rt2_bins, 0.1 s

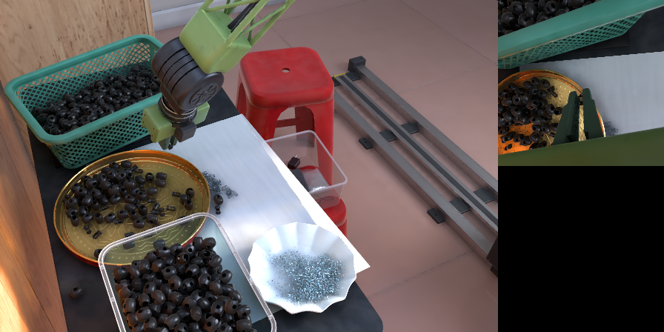R 1034 -414 49, 11 -41 -91, -97 -22 -2, 9. Camera 1217 352 727, -31 -65 -69, -90 43 0

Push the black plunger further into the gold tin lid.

0 129 142 123 128 128 128 233
